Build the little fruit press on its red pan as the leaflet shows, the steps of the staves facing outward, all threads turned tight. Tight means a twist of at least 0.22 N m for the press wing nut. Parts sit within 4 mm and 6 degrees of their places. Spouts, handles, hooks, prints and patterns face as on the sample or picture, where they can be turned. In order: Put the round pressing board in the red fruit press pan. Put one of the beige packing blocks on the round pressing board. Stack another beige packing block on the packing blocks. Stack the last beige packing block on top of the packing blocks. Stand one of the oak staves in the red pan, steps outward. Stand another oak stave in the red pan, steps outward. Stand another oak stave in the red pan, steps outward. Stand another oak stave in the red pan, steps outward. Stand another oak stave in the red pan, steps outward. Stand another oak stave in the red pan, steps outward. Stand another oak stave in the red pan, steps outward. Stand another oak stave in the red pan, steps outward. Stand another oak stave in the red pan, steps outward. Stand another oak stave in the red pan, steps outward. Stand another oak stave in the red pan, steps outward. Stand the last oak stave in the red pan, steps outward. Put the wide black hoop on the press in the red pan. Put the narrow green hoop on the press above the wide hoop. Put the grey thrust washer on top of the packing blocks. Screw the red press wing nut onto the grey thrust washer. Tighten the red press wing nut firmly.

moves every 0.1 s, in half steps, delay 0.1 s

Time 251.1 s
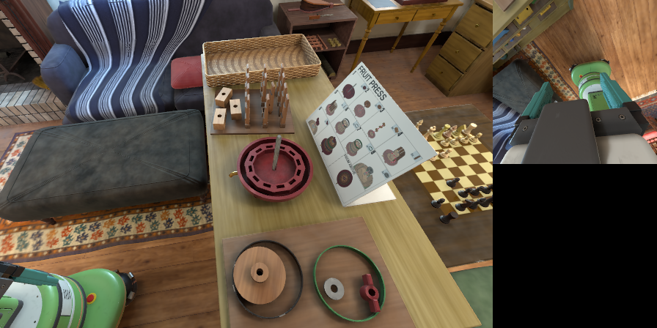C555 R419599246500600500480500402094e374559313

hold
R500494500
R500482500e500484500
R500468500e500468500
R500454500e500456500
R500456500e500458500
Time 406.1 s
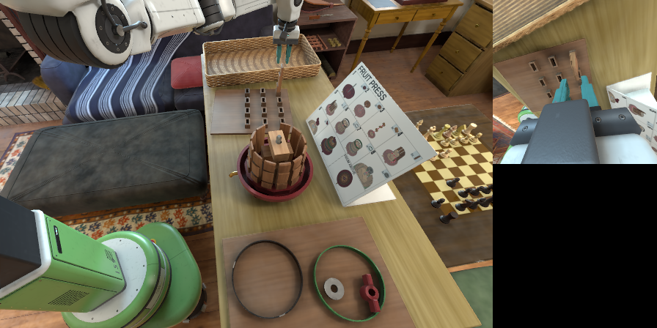C555 R538631470500600499600500497026e471565422

hold
hold
hold
R498510501500502500500
R498522501
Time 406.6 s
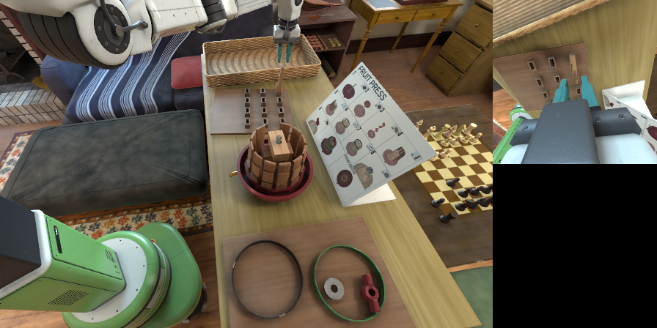C555 R539631472500600500600500503026e473564422

R498536501501504502500
R498542501501504502474
R500538500500504500500
R500528500
hold
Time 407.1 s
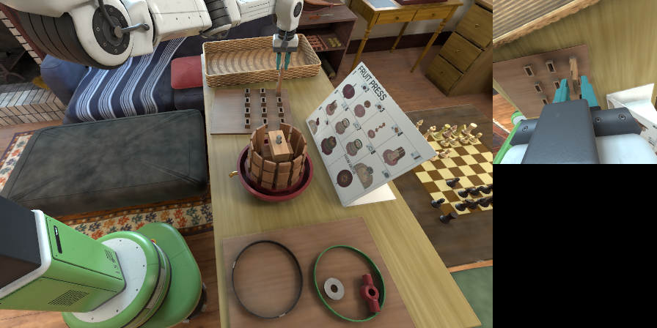C555 R538640472500600500600500500021e476566420

R502504499
hold
hold
R500486500
R500470500
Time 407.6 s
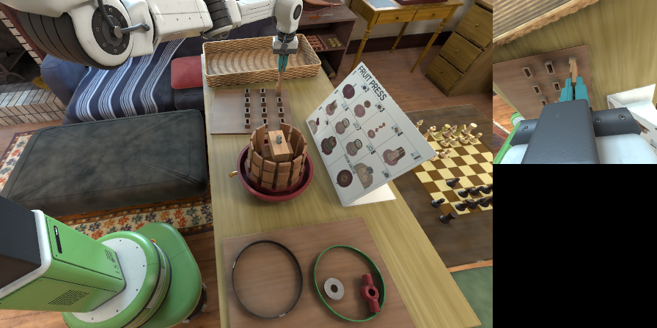C555 R538641472500600500600500500008e477566419

R500446500
R498430494500502500500
R493430468500512500500e451494524
R488442440500526500500e433508522
R483452415498538501500e429518517
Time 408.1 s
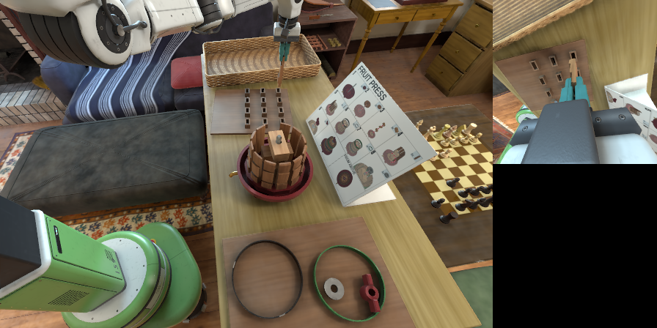C555 R538626468500600501600500494008e470564423

R481456397498544501500e435522511
R481460387498548501500e443522505
R480460385498550501500e456514503
R481460387498550501500e464494508
R481460387498550501500e469470514
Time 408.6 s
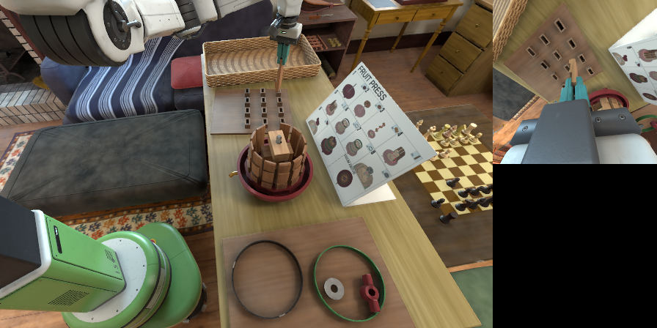C555 R533615441500600501589500454008e453569426

R481458387498550501500e476450519
R480460385497550502500e484442518
R480460385497550502500e496454512
R481458387498548501500e507450510
R481458387498548501500e513452508
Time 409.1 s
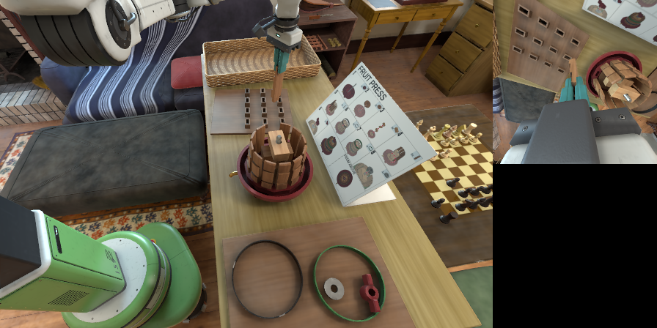C555 R527604411500600501560501420008e448558430

R481460387498550501500e522464504
R483468386498550501500e538478498
R483480390497548499500e541472496
R488518419497536499500e531482496
R495560453498522501500e515512497
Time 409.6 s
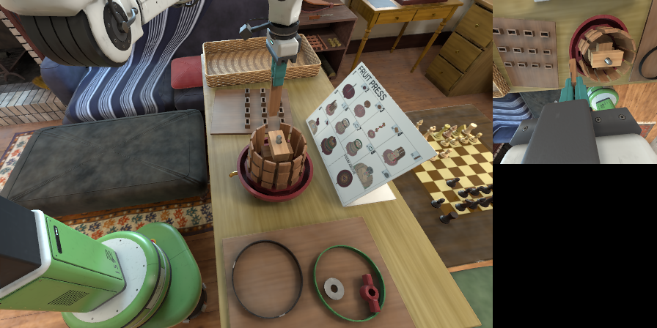C555 R522597383500600501521500402008e454549431

R498586479e505540494
R500590493e495550493
R500588500e494548492
R500586500
R500568500
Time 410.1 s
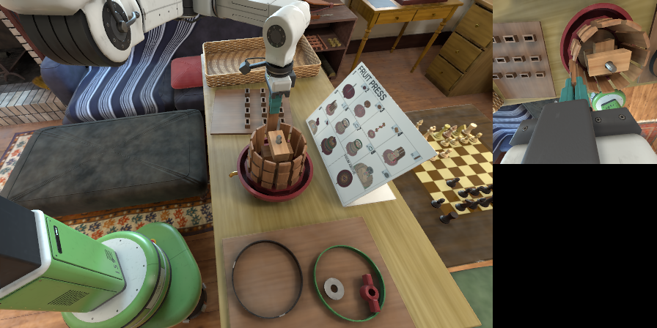C555 R521619379499600500515500401008e456557429

R500544500
R500520500
R500506500
hold
hold
R500504500
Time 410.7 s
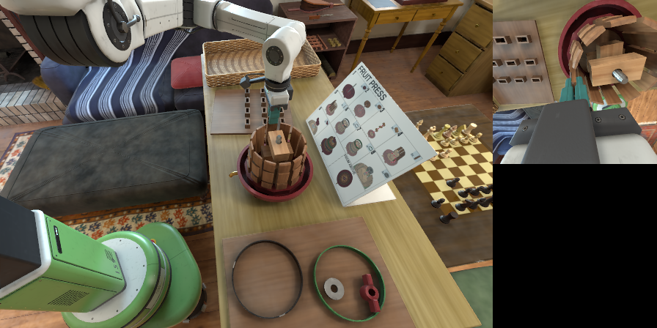C555 R521628379500600500515500401008e455563428

R502510499501502497500
R502516499
R500518500500500500500
R500518500
R499520498
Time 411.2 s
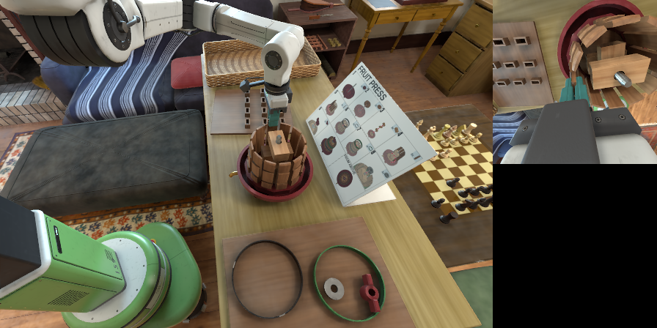C555 R521631379500600500515500401008e454565427

R499522498
R500524500
R500524500
R500522500
hold
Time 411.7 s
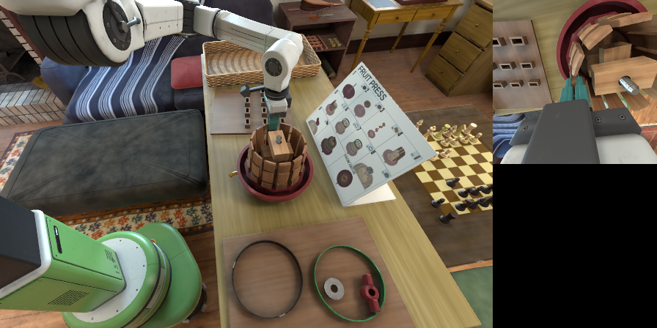C555 R521635379500600500515500401008e454568426

hold
R500506500
R500500500e501494502
hold
hold
hold
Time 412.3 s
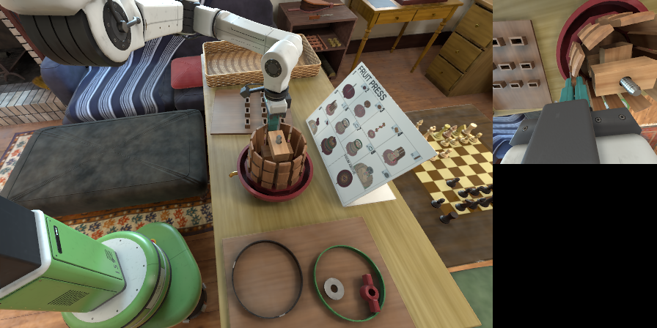C555 R521636379500600500515500401008e454567426

R500498500
R500496500
hold
R500496500500500500518
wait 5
R500498500
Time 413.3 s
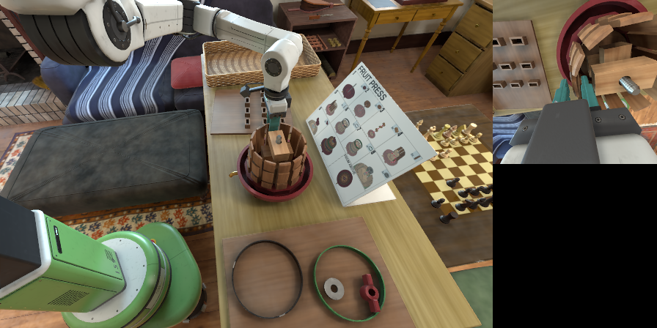C555 R521635379500600500515500401026e454567427

R500488500
R500474500
R499448498
R499430488
R498430462500504500500e529464504
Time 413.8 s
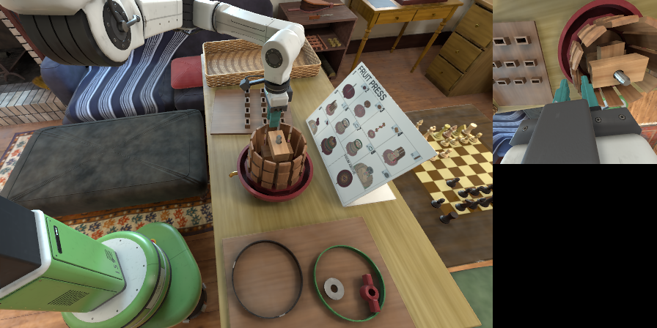C555 R521627379500600500515500401026e454564427

R497446432500508500500
R495474404500510500500
R495502387500512500500
R497518381500512500500
R495522382500512500500e594526450
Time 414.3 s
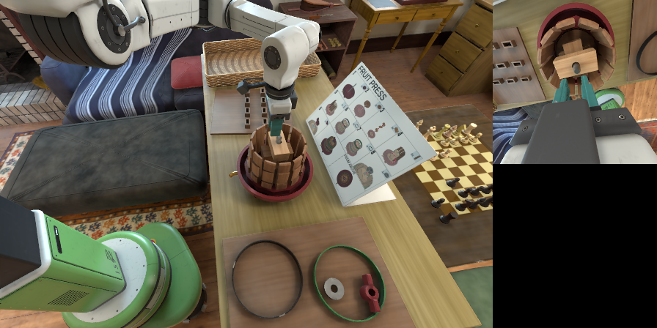C555 R520619357501600500507500400026e469561424

R493526384500512500500e593528444
R496530384500512500500e594532431
R496532384498512501500e588538423
R495534387498510501500e581536416
R494538388500510500500
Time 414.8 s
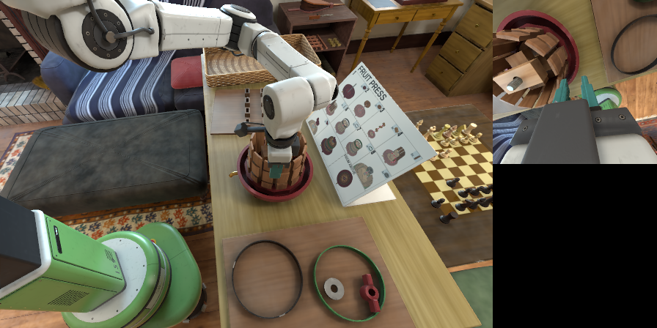C555 R519627326500600500496500400026e493570407

R494540388499512498500
R496544391499512498500
R498550402500510500500
R498568426500508500500e523534431
R497582453e502536457
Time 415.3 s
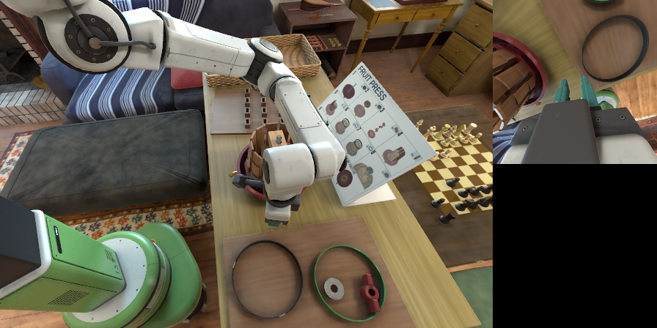C555 R517640298500600501486501401026e509580382

R498586479e488536479
R498582494e482534491
R500562500
R501538502
R501518502
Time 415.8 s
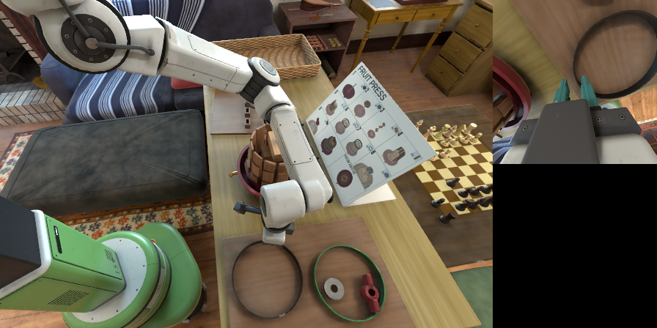C555 R517659294500600501485501401026e507588375

hold
hold
hold
R500508500
R499522498498502501500
R499536498
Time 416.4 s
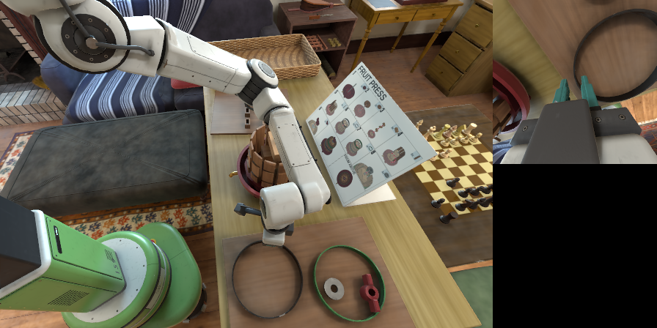C555 R517662294500600500485500401026e506590375

R500542500500500500474
R500536500
R500526500
R500514500
hold
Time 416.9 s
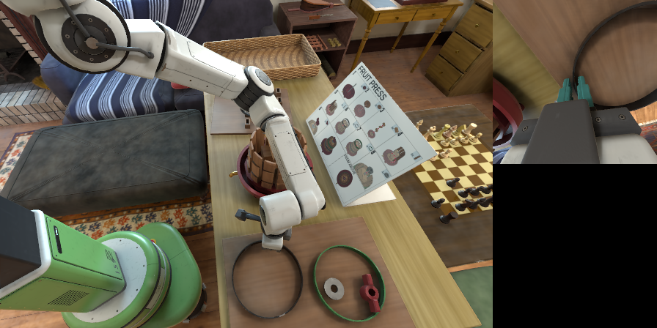C555 R517671294500600500485500401011e504594374

hold
hold
R499486498e508490504
R498468501
R501440504
